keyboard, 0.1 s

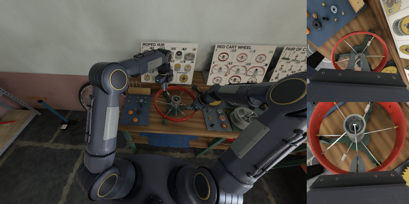R 241 594 420, -35 91 24, 58 1 82, 2. L 77 501 511, 13 99 2, 70 -10 71, 16. Base. Head 5 52. Camera 678, 0 79 62, 100 0 0

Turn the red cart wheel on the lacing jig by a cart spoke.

R> d4 f1 s3 x2 L> a7 r4 i3 e2 j1
